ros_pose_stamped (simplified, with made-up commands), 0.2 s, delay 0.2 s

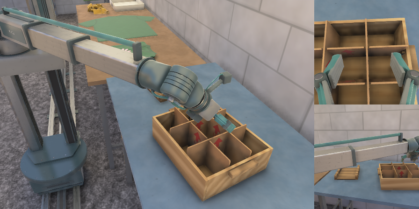R 847 682 1030, -12 68 -73, 98 18 0, 76. Camera 1331 333 1484, -78 24 -57, 30 95 0
pose: {position: {x: 0.8473, y: 0.6818, z: 1.0299}, orientation: {x: -0.595, y: -0.713, z: -0.238, w: 0.283}}
gripper: {position: 0.0756}

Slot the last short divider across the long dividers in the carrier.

pose: {position: {x: 0.8523, y: 0.6537, z: 1.0823}, orientation: {x: -0.595, y: -0.714, z: -0.238, w: 0.284}}
gripper: {position: 0.0955}
